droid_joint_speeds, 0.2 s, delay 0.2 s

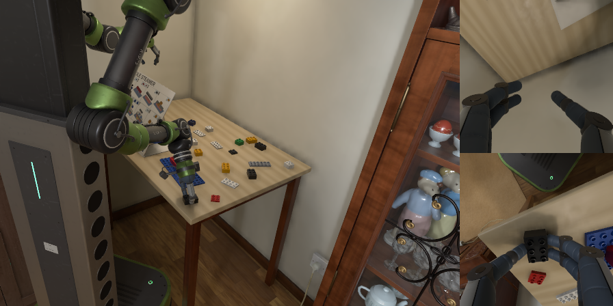R joints 8 -45 119 -34 -97 -40, 130 -306 22, 11 -13 -99, 79 61 0, 26, tips 0 -21 144, 12 22 146, -12 22 146. L joints -7 49 56 -38 -103 -63, 782 206 280, 37 1 -93, -35 93 -13, 44, tips 0 31 145, 12 -30 147, -12 -30 147. Torso joints 703. Base. Camera -706 -623 698, 85 20 -48, 28 -95 11

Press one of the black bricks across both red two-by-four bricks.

[0.00, -0.02, 0.07, -0.01, -0.04, -0.03, 0.91, 0.000, 0.000, 0.000, 0.000, 0.000, 0.000, 0.000, 0.000, 0.000, 0.00, 0.00, 0.00, 0.00, 0.00, 0.00, 0.65, 0.000, 0.000, 0.000, 0.000, 0.000, 0.000, 0.000, 0.000, 0.000, 0.000, 0.000, 0.000, 0.00]
